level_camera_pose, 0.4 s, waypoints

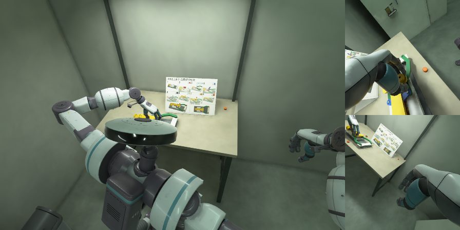R 502 690 485, -1 100 0, -1 0 100, 28, tips 22 33 153, 34 82 155, 9 82 154. L -208 972 1032, 0 100 1, -97 0 25, 36, tips 21 -31 153, 34 -83 154, 9 -92 156. Base. Camera 1075, -4 67 74, 100 6 0
R626673371499600500499500600028t500500500i500500500m500500500 L448743508500600501403500525036t500500500i500500500m500500500 B500500500

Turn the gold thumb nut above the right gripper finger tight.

R625673371500600500499500600029 L448743501500600500403500526032i500499500m500510497 B500500501
